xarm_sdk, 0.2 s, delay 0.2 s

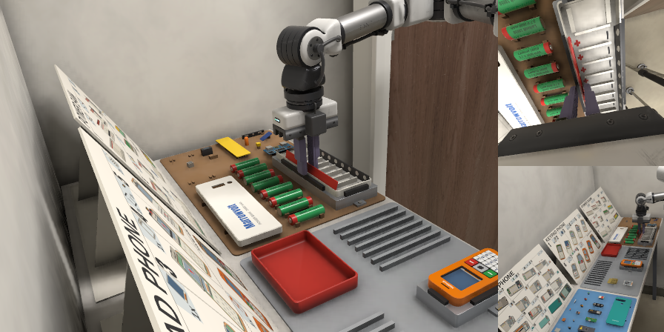R 580 -179 46, -1 0 -100, -91 -42 1, 13. Base. Camera 670 556 405, 3 -90 -43, -99 2 -10
arm.set_servo_cartesian([580.3, -179.4, 46.0, 179.6, 0.0, -65.5])
arm.set_gripper_position(104)
base.move(0.0, 0.0, 0.0)

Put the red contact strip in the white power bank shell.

arm.set_servo_cartesian([579.2, -179.9, 53.2, 179.7, -0.1, -65.5])
arm.set_gripper_position(4)
base.move(-0.1, 0.1, 0.0)
